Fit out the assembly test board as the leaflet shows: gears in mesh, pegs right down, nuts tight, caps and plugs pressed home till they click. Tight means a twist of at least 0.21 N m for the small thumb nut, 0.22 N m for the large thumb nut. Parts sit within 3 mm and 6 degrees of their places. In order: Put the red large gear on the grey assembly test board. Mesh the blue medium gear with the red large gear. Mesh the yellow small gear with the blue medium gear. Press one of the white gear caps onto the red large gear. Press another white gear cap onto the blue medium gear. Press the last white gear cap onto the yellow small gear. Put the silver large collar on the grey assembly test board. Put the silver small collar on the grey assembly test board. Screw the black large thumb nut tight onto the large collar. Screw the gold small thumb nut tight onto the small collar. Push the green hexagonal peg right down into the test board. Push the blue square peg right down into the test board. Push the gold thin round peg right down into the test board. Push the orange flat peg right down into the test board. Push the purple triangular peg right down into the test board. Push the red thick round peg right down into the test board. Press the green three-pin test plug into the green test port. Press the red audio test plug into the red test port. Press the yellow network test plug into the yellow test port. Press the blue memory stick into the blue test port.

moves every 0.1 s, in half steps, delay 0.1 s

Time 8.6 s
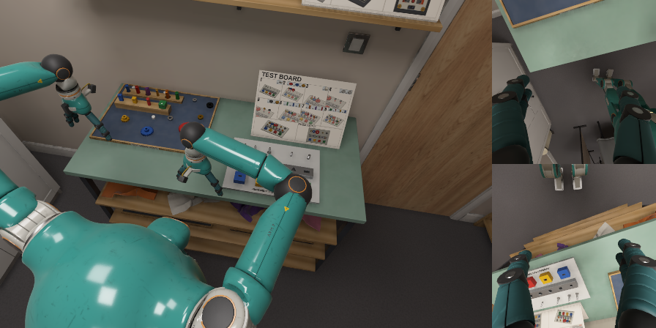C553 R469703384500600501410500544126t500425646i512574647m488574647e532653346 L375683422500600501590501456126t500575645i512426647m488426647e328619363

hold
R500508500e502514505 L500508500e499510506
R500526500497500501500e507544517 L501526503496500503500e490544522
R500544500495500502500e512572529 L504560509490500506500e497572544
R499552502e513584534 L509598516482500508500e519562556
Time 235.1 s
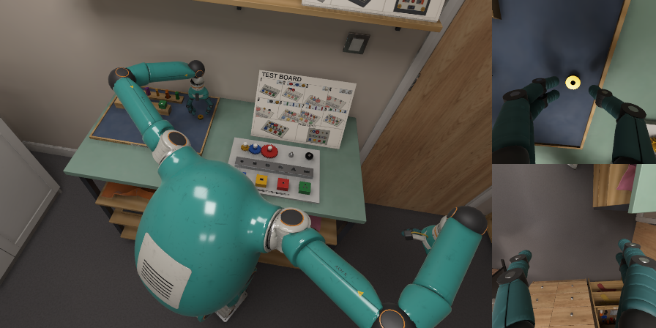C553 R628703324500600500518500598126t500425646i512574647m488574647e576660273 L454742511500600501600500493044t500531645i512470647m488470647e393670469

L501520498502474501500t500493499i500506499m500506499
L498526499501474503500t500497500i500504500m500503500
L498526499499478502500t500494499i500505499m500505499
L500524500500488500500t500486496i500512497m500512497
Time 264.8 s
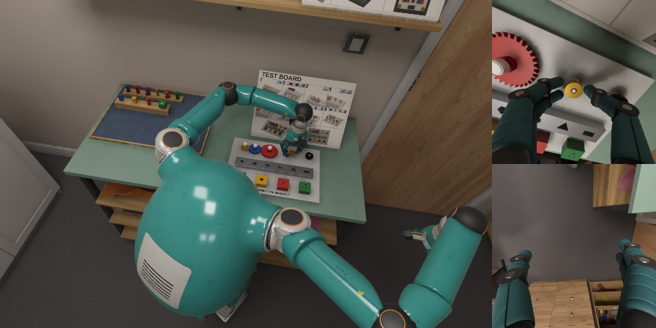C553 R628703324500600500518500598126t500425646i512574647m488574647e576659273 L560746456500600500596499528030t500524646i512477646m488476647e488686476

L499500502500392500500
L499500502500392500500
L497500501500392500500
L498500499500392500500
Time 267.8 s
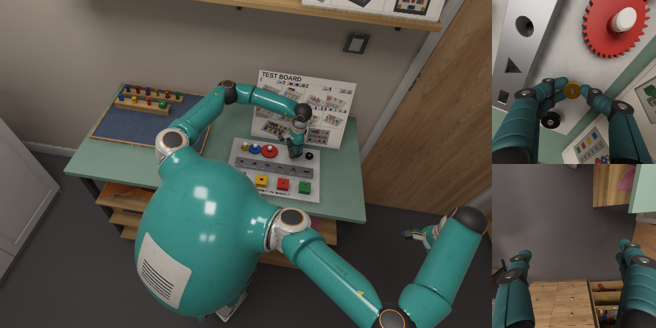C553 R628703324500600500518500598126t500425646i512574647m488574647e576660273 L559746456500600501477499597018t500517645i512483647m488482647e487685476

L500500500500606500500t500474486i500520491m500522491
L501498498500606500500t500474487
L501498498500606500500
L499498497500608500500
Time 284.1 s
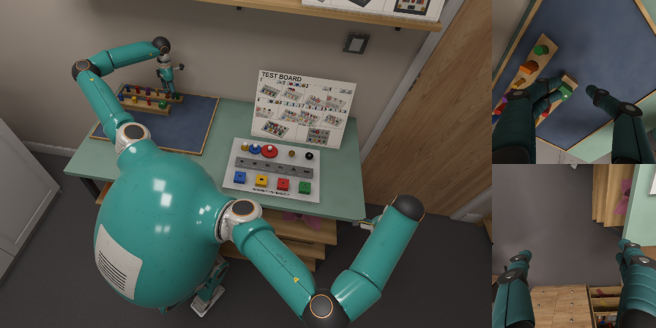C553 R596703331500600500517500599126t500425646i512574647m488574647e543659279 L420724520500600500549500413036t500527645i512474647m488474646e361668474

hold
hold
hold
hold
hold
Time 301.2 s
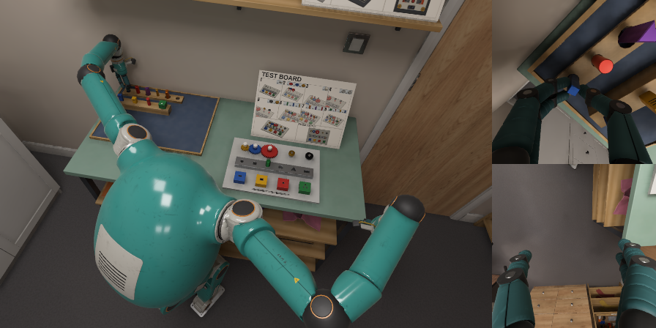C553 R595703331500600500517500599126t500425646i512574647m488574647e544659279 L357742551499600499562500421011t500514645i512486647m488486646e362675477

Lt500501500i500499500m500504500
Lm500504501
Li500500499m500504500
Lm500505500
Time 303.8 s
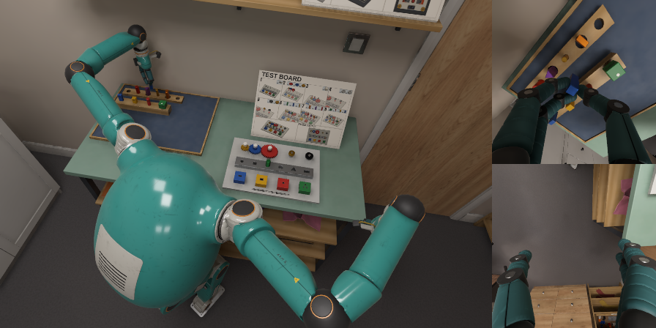C553 R595703331500600500517500599126t500425646i512574647m488574647e544659279 L396721535499600502556502417001t500511645i512487646m488498644e357667471

L616500442498506499500
L612500440498508499500
L609502439501508498500e539498528
L608502436501506498500e546498532
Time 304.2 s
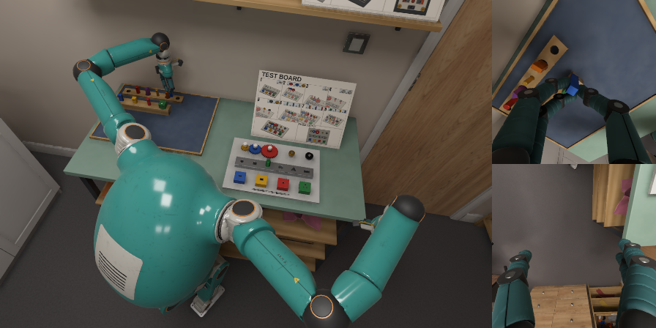C553 R595703331500600500517500599126t500425646i512574647m488574647e544659279 L421721522499600503552503414001t500511645i512487646m488498644e362669476

L609498434501506498500
L604502431500506500500
L605500429500506500500
L603500428500506500500
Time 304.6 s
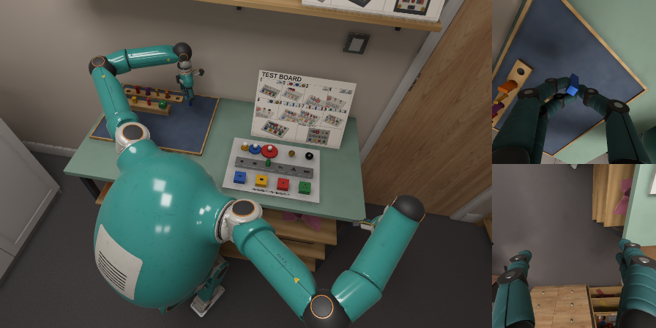C553 R595703331500600500517500599126t500425646i512574647m488574647e544659279 L445722508500600504547504412001t500511645i512487646m488498644e375669484

L601500423501508498500e588500530
L598500421501508498500e592494523
L596500420500506500500
L595500417500506500500
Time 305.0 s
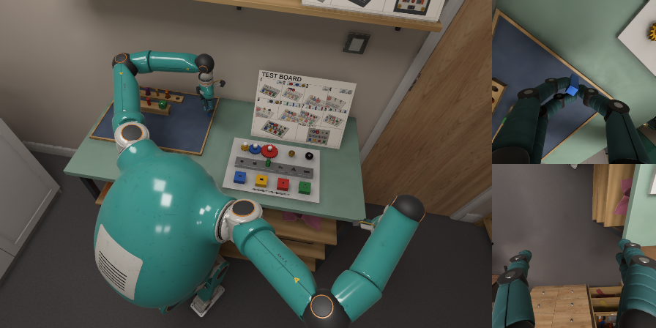C553 R595703331500600500517500599126t500425646i512574647m488574647e544659279 L468721491500600505543505410001t500511645i512487646m488498644e394670491

L594500415501506498500i500511496m500501500
L591500413501506498500e608494495
L587500411500506500500e611490485
L585502407500508500500
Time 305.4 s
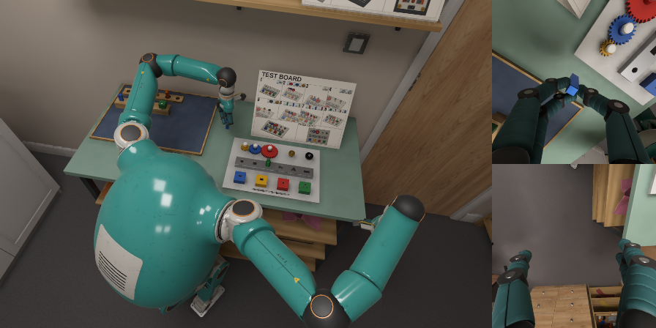C553 R595703331500600500517500599126t500425646i512574647m488574647e544659279 L489722472500600506539505408001t500511645i512487646m488498644e418669492

L583506406501508498500
L578516406501506498500
L572524409501504498500
L556536426
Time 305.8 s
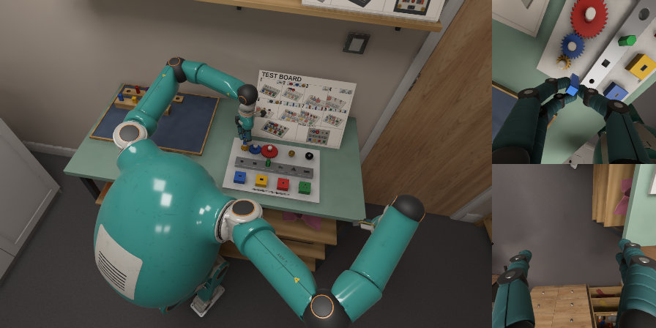C553 R595703331500600500517500599126t500425646i512574647m488574647e544659279 L508723452501600507533506406001t500511645i512487646m488498644e443669485

L537544449
L519540469
L507528488500502500500e509508496
L501514498
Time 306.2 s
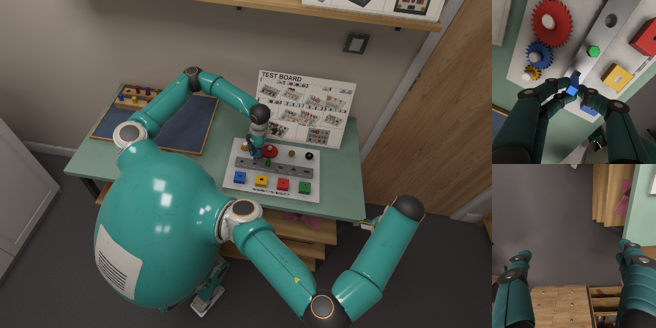C553 R595703331500600500517500599126t500425646i512574647m488574647e544659279 L517732439501600507533506406001t500511645i512487646m488498644e456674479

L500506500
hold
hold
hold
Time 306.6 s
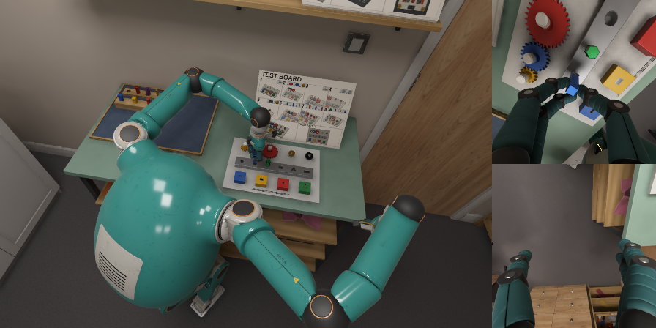C553 R595703331500600500517500599126t500425646i512574647m488574647e544659279 L518734439501600507532507405001t500511645i512487646m488498644e457674479

hold
L500504500500498500500
L502508501
L502510501
L500510500499500502500
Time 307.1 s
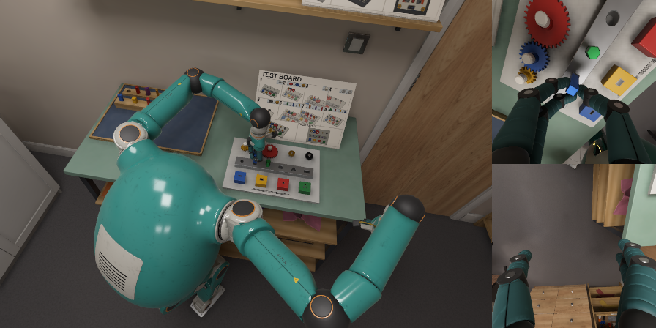C553 R595703331500600500517500599126t500425646i512574647m488574647e544659279 L518735439501600507533507406001t500511645i512487646m488498644e457674479

L500512500
L500512500
L500508500
hold
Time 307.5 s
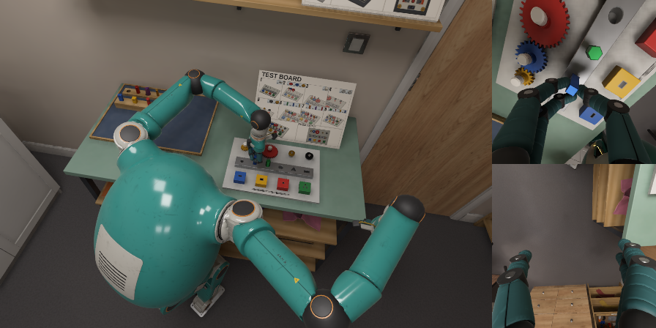C553 R595703331500600500517500599126t500425646i512574647m488574647e544659279 L518738439500600507533506406001t500511645i512487647m488498644e457676479

hold
hold
L500508500t500494498i500512495
L500516500
L500520500
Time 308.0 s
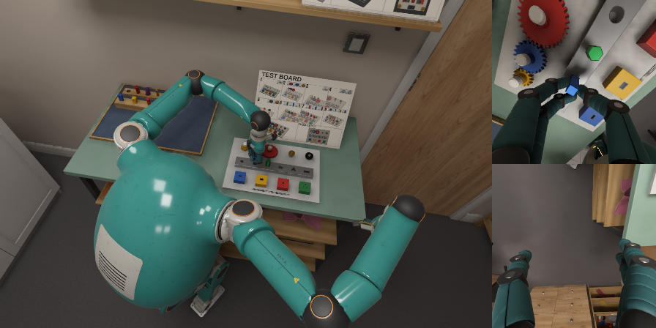C553 R595703331500600500517500599126t500425646i512574647m488574647e544659279 L518739439500600507533506406001t500511645i512487646m488498644e457677479

L500518500
hold
hold
L500500500
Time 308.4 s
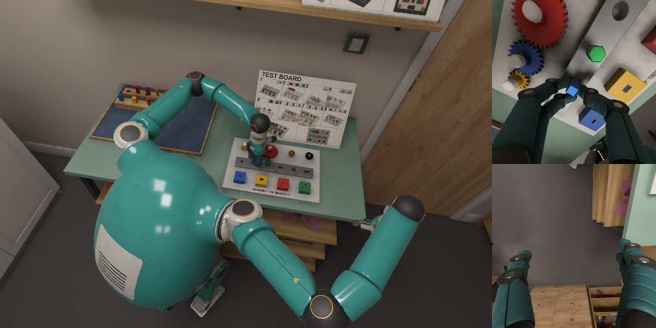C553 R595703331500600500517500599126t500425646i512574647m488574647e544659279 L518741439500600507533506406001t500511645i512488646m488498644e458678479

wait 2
Lt500495498i500509497
Lt500498499i500503499
Lt500501500i500499500m500499500
Lt500502500i500498500m500497500
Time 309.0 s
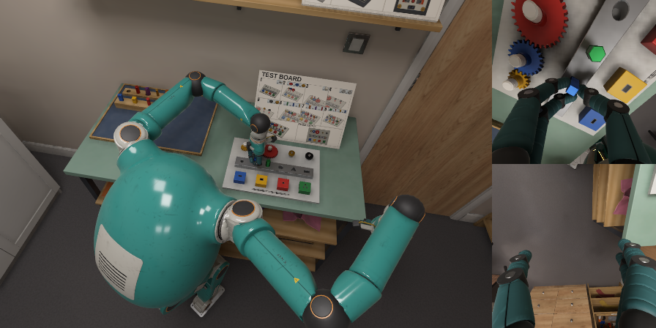C553 R595703331500600500517500599126t500425646i512574647m488574647e544659279 L518741439500600507533506406002t500511645i512487647m488498644e458678479

Lt500503500i500497500m500496500
Lt500504500i500496500m500495500
Lt500508500i500492500m500487502
Li500496500m500487502
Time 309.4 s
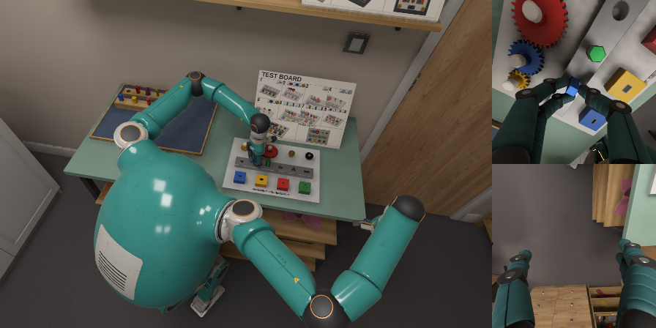C553 R595703331500600500517500599126t500425646i512574647m488574647e544659279 L518741439500600507533506406008t500515645i512484647m488494644e458678479

Lm500489502
hold
L500496500
L500480500
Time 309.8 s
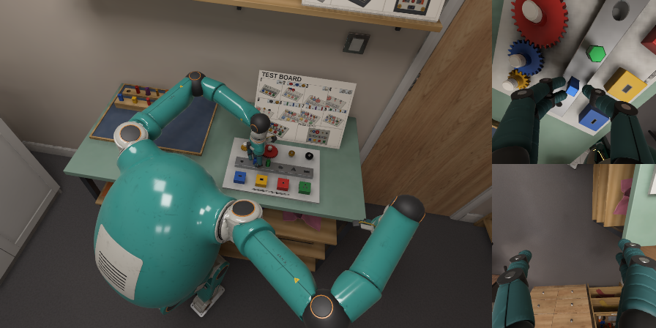C553 R595703331500600500517500599126t500425646i512574647m488574647e544659279 L518741439500600507533506406024t500521645i512479647m488482646e458678479

L497462505m500499500
L482448524
L461444547498500499500
L441458570
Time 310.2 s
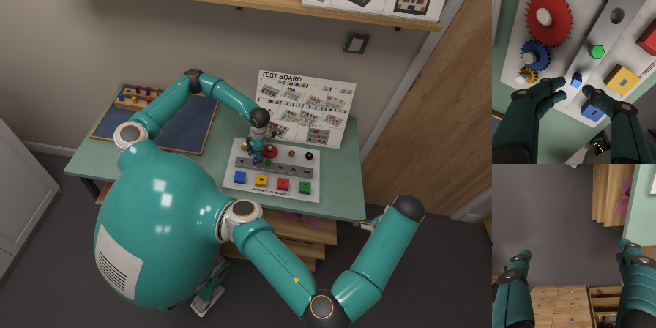C553 R595703331500600500517500599126t500425646i512574647m488574647e544659279 L516734441500600507533506406024t500521645i512479647m488480647e455674480

L428476586497502501500
L420488593499504502500e393494542
L417496589499504502500e389494533
L414498590499504502500
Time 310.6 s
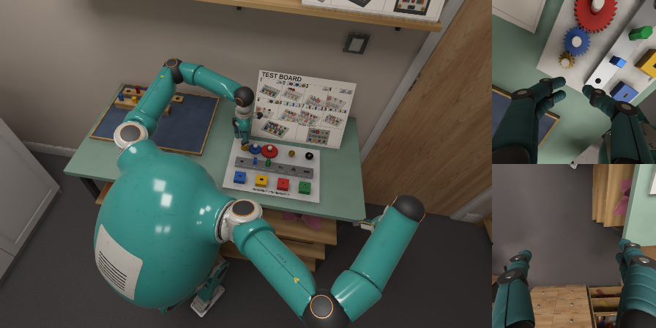C553 R595703331500600500517500599126t500425646i512574647m488574647e544659279 L501727459501600505531505405024t500521645i512480647m488480647e434672489

L414500590
L415500588497502501500
L415500586497504501500
L411500584
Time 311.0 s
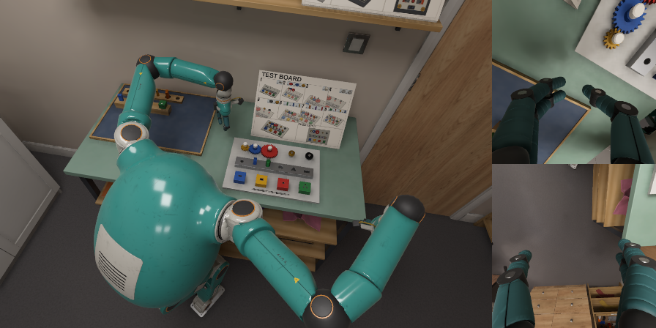C553 R595703331500600500517500599126t500425646i512574647m488574647e544659279 L482727478500600504529504404024t500521645i512480647m488480647e409672493

L408500584499504502500e403490481
L409500583
L410500581500502500500
L409500580500504500500
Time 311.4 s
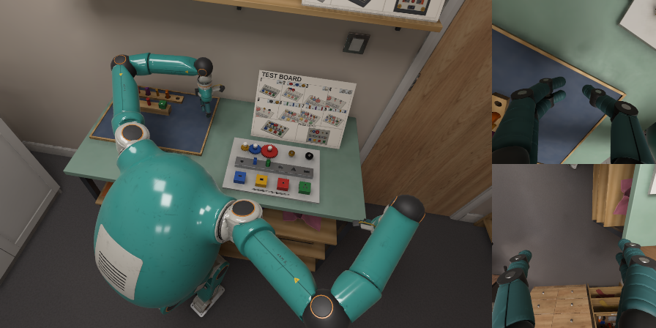C553 R595703331500600500517500599126t500425646i512574647m488574647e544659279 L461727497500600503527503404024t500521645i512480647m488480647e387672489

L405500578
L403500577499504502500
L403500574
L401500573498504499500
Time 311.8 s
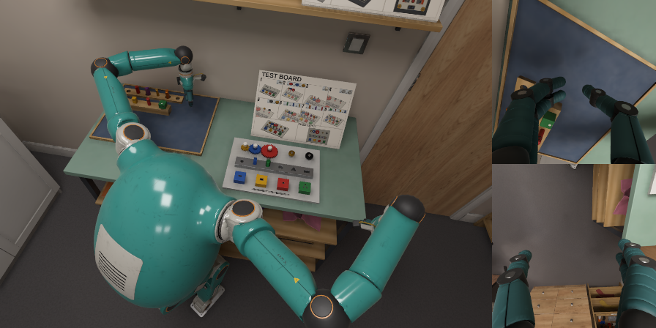C553 R595703331500600500517500599126t500425646i512574647m488574647e544659279 L440727514500600502524502403024t500521645i512480647m488480647e372671483

L402500572
L400502571499504502500
L401506569
L403512565
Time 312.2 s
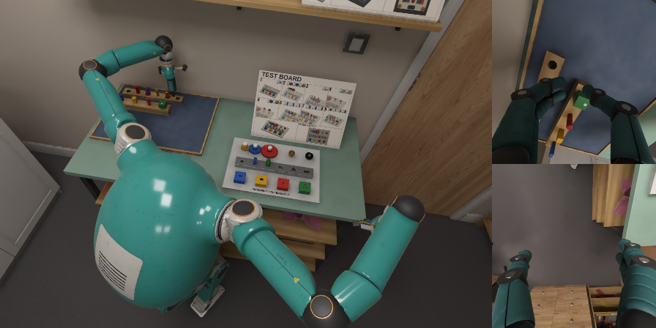C553 R595703331500600500517500599126t500425646i512574647m488574647e544659279 L418727530500600500521500402024t500521645i512480647m488480647e364670478

L408516559500502500500
L427522547
L451526531502502501500
L474522515
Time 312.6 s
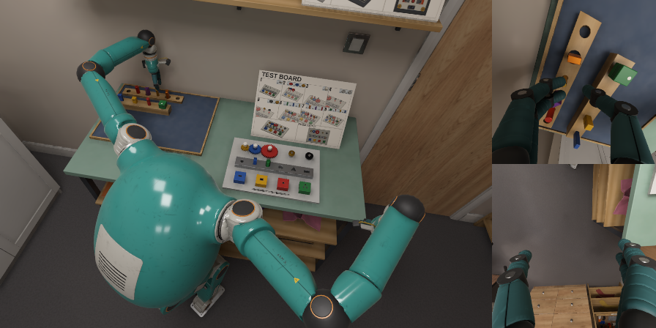C553 R595703331500600500517500599126t500425646i512574647m488574647e544659279 L398731543500600499520499402024t500521645i512480647m488480647e363672477

L489514508
L496508503
L500504500
hold
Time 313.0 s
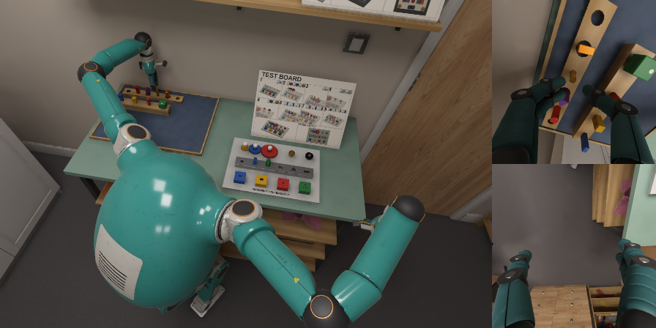C553 R595703331500600500517500599126t500425646i512574647m488574647e544659279 L394734545500600500520500402024t500521645i512480647m488480647e363672477

L500500500
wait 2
L502512501500506500500
L502524501501512503500e505498503
L502530501501510503500
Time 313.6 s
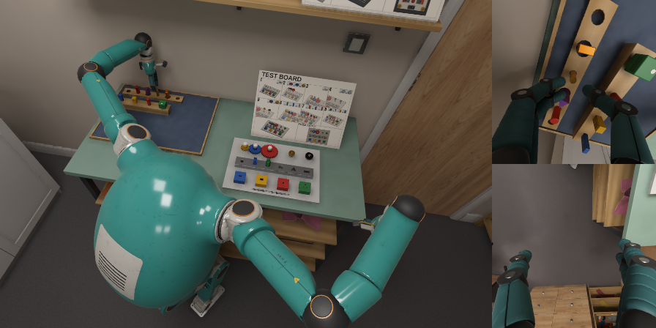C553 R595703331500600500517500599126t500425646i512574647m488574647e544659279 L394736545500600500518500402024t500521645i512480647m488480647e363673477

L502524501500506500500
L498520499
L499512502
L500506500
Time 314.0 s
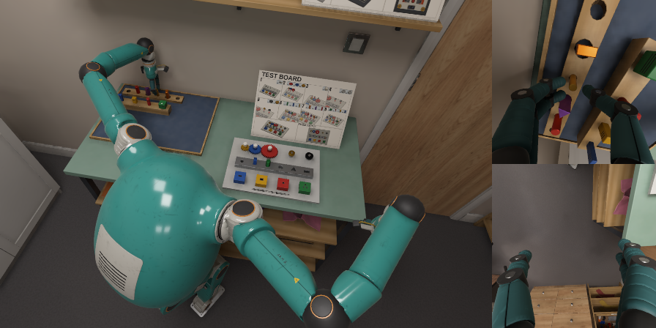C553 R595703331500600500517500599126t500425646i512574647m488574647e544659279 L394741545499600500512500401024t500521645i512480647m488480647e364673478

L500502500
L500502500
hold
hold
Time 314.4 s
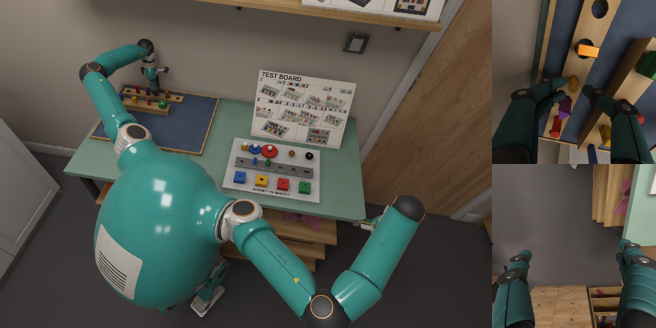C553 R595703331500600500517500599126t500425646i512574647m488574647e544659279 L394742545499600500513500401024t500521645i512480647m488480647e364673478

hold
Lt500496500i500505500m500505500
hold
Lt500496500i500505500m500505500
Lt500496500i500505500m500505500
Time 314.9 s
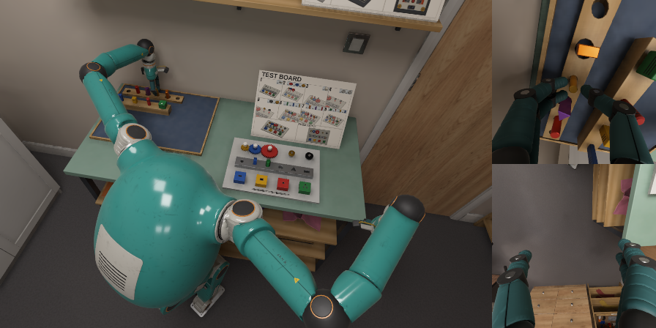C553 R595703331500600500517500599126t500425646i512574647m488574647e544659279 L394742545499600500513500401017t500518645i512483647m488484647e364673478

Lt500496500i500505500m500505500
Lt500496500i500505500m500505500
Lt500496500i500505500m500505500
Lt500496500i500506500m500505500
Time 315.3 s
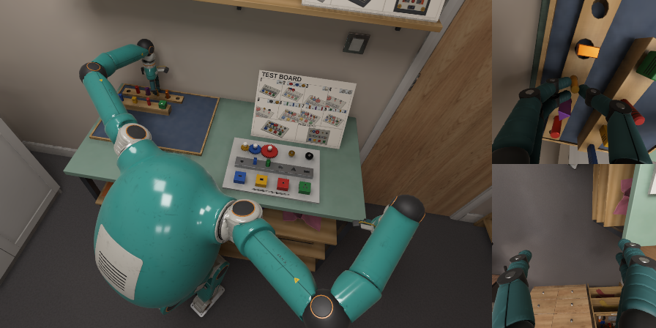C553 R595703331500600500517500599126t500425646i512574647m488574647e544659279 L394742545499600500513500401008t500514645i512488647m488489647e364673478

Lt500501500i500501499m500505500
Lt500498499i500503498m500501499
Lt500494497i500506497m500503498
Lt500490496i500508497m500505497
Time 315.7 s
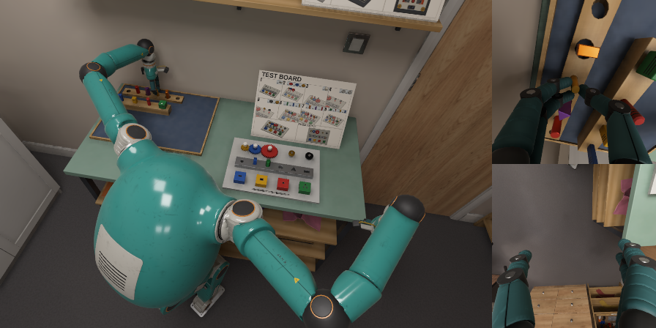C553 R595703331500600500517500599126t500425646i512574647m488574647e544659279 L394742545499600500513500401005t500513645i512489647m488494646e364673478

Lt500490496i500509497
Lt500492497
Li500510496
Li500511496
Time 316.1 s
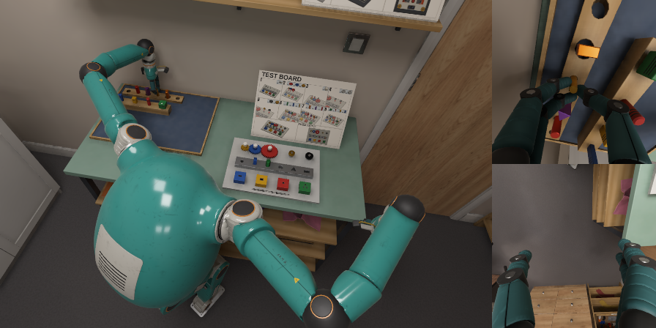C553 R595703331500600500517500599126t500425646i512574647m488574647e544659279 L394742545499600500513500401000t500510644i512489647m488498644e364673478

hold
L500492500
L500480500
L502462496
L507446492
L526438478
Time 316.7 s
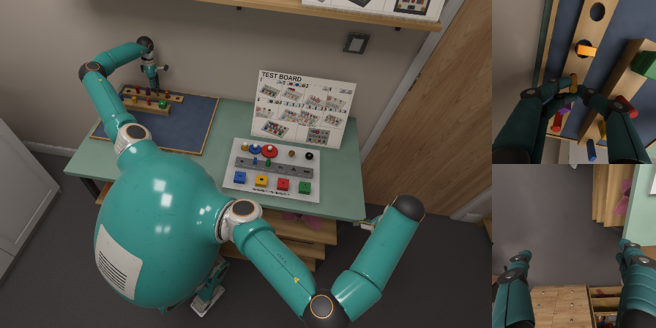C553 R595703331500600500517500599126t500425646i512574647m488574647e544659279 L395736545499600500513500401000t500510644i512489647m488498644e363672477

L552438455
L576446436
L589464428502500501500
L597482427
